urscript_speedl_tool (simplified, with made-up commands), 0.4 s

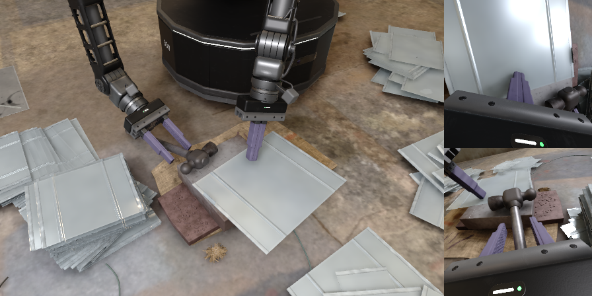R -104 610 590, 69 42 -59, -65 0 -76, 50. L 82 593 566, -13 92 -38, -92 -26 -30, 0. Camera 676, 1 71 70, 100 -1 0

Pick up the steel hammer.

right: speedl(in_tool([-0.017, 0.000, 0.013, 0.00, 0.00, 0.00]), a=5)
right: rq_move(138)
left: speedl(in_tool([-0.005, -0.004, 0.013, -0.01, 0.02, 0.00]), a=5)
left: rq_move(255)
